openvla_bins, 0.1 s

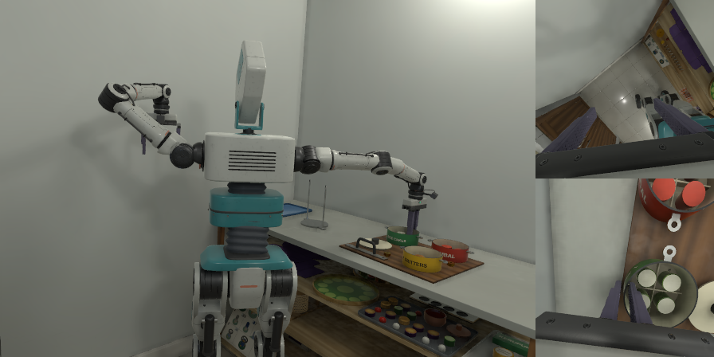R 674 256 1814, -6 99 15, -80 5 -60, 18. L -464 -114 1677, -6 99 15, 98 3 20, 128. Base. Camera 527, 6 -99 -15

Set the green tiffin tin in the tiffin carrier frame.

128 128 128 128 128 128 0 128 128 128 128 128 128 255 128 128 128
